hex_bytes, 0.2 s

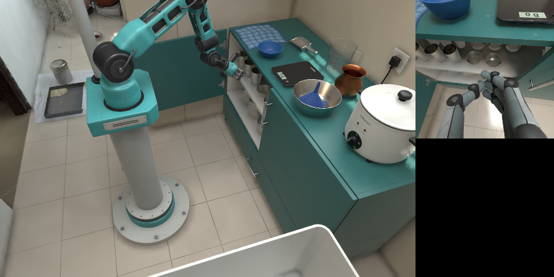R 162 841 1224, 69 64 33, 44 -1 -90, 0, tips 0 -7 122, 19 1 122, 0 5 124, -19 1 123. Camera 1093, -1 73 68, 100 1 0

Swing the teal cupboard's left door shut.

7FA5A479B88C7E5771FF2800800800800800800800800800800800800
